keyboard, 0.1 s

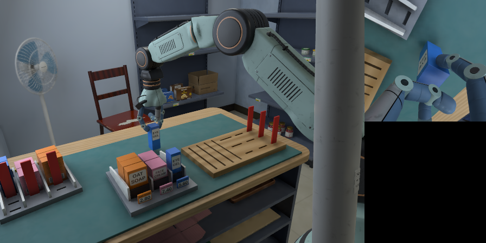R -111 400 880, -1 100 0, -54 -1 84, 38, tips 0 28 102, 23 12 149, -23 12 149. Base. Camera 1378, -1 40 92, 100 3 0

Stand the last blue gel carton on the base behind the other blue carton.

> d5 r11 s15 x15
